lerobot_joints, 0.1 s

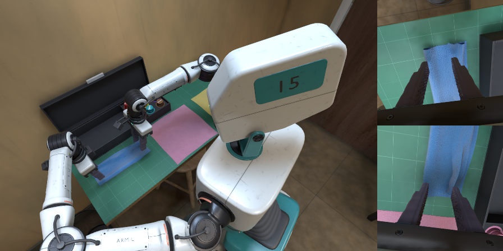R joints 105 2 -97 77 -78 81 -5, 478 74 840, 9 10 -99, 98 -21 7, 44. L joints 110 50 -106 88 -73 83 -66, 519 269 840, 5 -12 -99, 98 -20 7, 44. Torso joints 200. Base. Camera -20 366 1646, 38 -48 -79, -80 -60 -2
{"right_j1.pos": 105.0, "right_j2.pos": 2.1, "right_j3.pos": -96.5, "right_j4.pos": 76.7, "right_j5.pos": -77.6, "right_j6.pos": 81.0, "right_j7.pos": -4.6, "right_grip.pos": 34, "left_j1.pos": 110.3, "left_j2.pos": 49.6, "left_j3.pos": -106.5, "left_j4.pos": 88.1, "left_j5.pos": -72.8, "left_j6.pos": 83.3, "left_j7.pos": -65.6, "left_grip.pos": 34, "t1.pos": 199.6, "forward.pos": 0.0, "left.pos": 0.0, "turn_left.pos": 0.0}

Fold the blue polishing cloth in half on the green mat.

{"right_j1.pos": 104.4, "right_j2.pos": 2.0, "right_j3.pos": -98.6, "right_j4.pos": 81.2, "right_j5.pos": -80.0, "right_j6.pos": 79.4, "right_j7.pos": -0.3, "right_grip.pos": 34, "left_j1.pos": 109.2, "left_j2.pos": 52.9, "left_j3.pos": -107.5, "left_j4.pos": 93.7, "left_j5.pos": -76.4, "left_j6.pos": 80.2, "left_j7.pos": -63.5, "left_grip.pos": 34, "t1.pos": 199.6, "forward.pos": -0.2, "left.pos": 0.0, "turn_left.pos": 0.0}
